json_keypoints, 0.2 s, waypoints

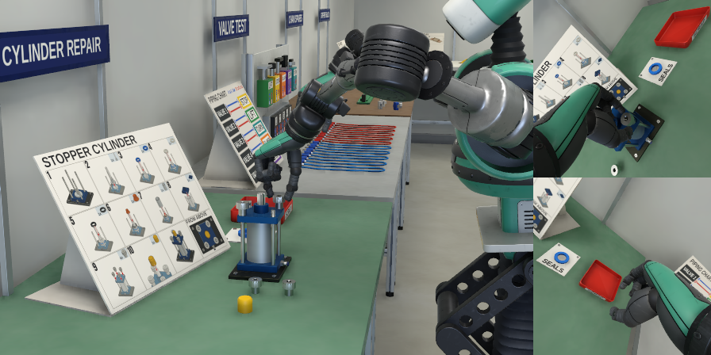R 446 -288 230, 0 0 -100, 100 -1 0, 23, tips 15 20 124, 15 73 125, 6 44 75, -10 40 66, -22 39 60. L 461 71 153, 0 1 -100, -90 44 0, 16, tips 14 -26 124, 15 -69 126, 6 -45 69, -10 -41 62, -22 -39 55. Base. Camera 178 1563 525, 20 -96 -22, -98 -20 0
{"right": {"points": [446.1, -288.1, 350.1, 424.7, -287.6, 230.0, 467.8, -288.0, 230.1], "thumb": [15.2, 20.1, 124.4], "index": [15.3, 72.8, 125.5], "middle": [6.2, 43.6, 74.5], "ring": [-10.1, 40.0, 66.3], "little": [-21.6, 39.1, 60.0]}, "left": {"points": [460.2, 69.3, 272.7, 444.4, 78.6, 152.7, 476.9, 62.9, 152.7], "thumb": [14.4, -25.6, 124.0], "index": [14.9, -69.0, 125.6], "middle": [6.1, -44.5, 69.4], "ring": [-9.8, -40.6, 61.5], "little": [-21.7, -39.5, 55.3]}, "base": [0.0, 0.0, 0.000]}

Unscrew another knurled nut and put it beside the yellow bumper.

{"right": {"points": [446.5, -288.5, 350.4, 425.4, -288.0, 230.4, 468.1, -288.4, 230.4], "thumb": [15.4, 20.1, 124.4], "index": [15.3, 72.2, 125.2], "middle": [6.9, 43.6, 74.1], "ring": [-10.2, 40.1, 65.9], "little": [-21.4, 39.1, 60.1]}, "left": {"points": [461.9, 70.6, 273.4, 449.4, 83.9, 153.4, 474.1, 57.5, 153.3], "thumb": [13.9, -25.2, 124.0], "index": [14.8, -68.2, 125.5], "middle": [6.2, -45.2, 71.2], "ring": [-9.8, -39.9, 64.8], "little": [-20.7, -39.5, 59.3]}}
